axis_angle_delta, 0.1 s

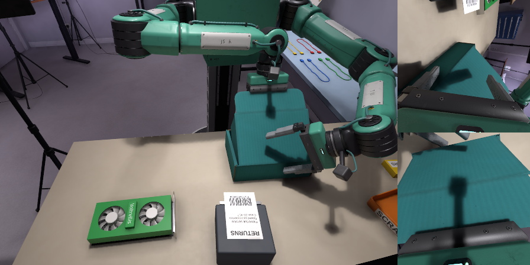R 521 24 135, 24 0 -97, -1 -100 0, 80. L 676 26 110, -37 -73 -57, -37 -45 81, 110. Base. Camera 1067 -213 556, -74 4 -67, 7 100 -3

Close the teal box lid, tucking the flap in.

right position: 0.8 0.0 -2.1; rotation: 0.08 -1.00 0.00 8.6
left position: -0.1 0.0 -0.1; rotation: 0.02 0.99 -0.16 0.5
base: 0.0 0.0 0.0
